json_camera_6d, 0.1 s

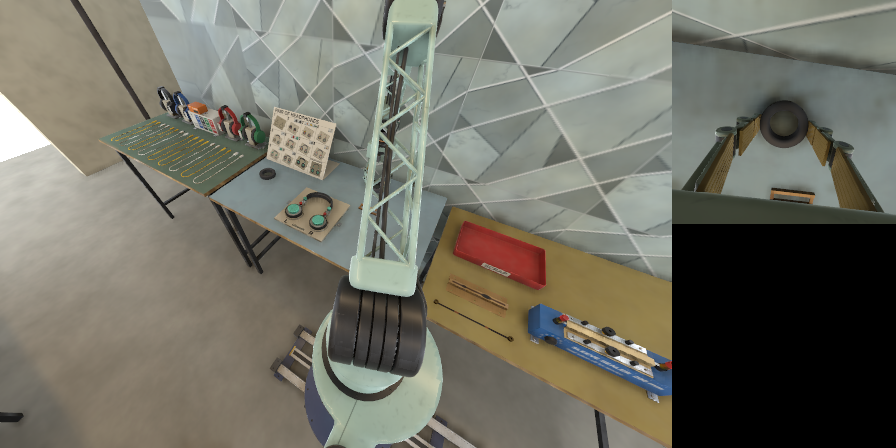R 215 -215 1203, 0 66 75, 86 39 -34, 91. Base. Camera 792, 0 -66 -75
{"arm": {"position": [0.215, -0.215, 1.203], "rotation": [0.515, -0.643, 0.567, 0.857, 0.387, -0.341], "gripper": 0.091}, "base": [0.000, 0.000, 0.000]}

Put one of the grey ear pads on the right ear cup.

{"arm": {"position": [0.214, -0.222, 1.195], "rotation": [0.515, -0.644, 0.565, 0.857, 0.387, -0.340], "gripper": 0.087}, "base": [0.000, 0.000, 0.000]}
